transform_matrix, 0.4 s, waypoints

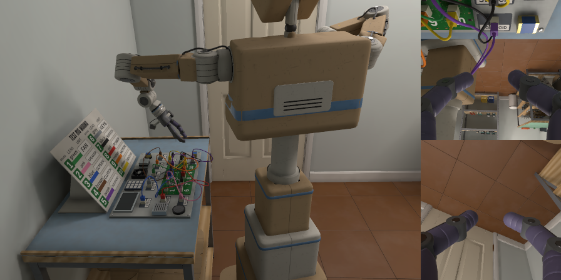R 322 -254 231, 17 4 -98, -26 97 0, 26, tips 0 -21 146, 0 21 147. L 290 364 137, -18 -58 -79, 97 -22 -6, 35, tips 0 26 146, 0 -26 147. Base. Camera -1027 427 772, 89 -12 -45, -16 -99 -5
right matrix: -0.951 -0.259 0.170 0.322 -0.256 0.966 0.041 -0.254 -0.175 -0.004 -0.985 0.231; gripper: 0.026; thumb: 0.000 -0.021 0.146; index: 0.000 0.021 0.147
left matrix: 0.140 0.974 -0.176 0.290 0.782 -0.217 -0.584 0.364 -0.607 -0.056 -0.793 0.137; gripper: 0.035; thumb: 0.000 0.026 0.146; index: 0.000 -0.026 0.147
base: 0.000 0.000 0.000

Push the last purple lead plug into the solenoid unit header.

right matrix: -0.951 -0.259 0.171 0.321 -0.256 0.966 0.041 -0.254 -0.176 -0.004 -0.984 0.232; thumb: 0.000 -0.022 0.146; index: 0.000 0.022 0.147
left matrix: -0.025 0.999 -0.042 0.201 0.885 0.003 -0.466 0.399 -0.465 -0.049 -0.884 0.174; gripper: 0.034; index: 0.000 -0.025 0.147
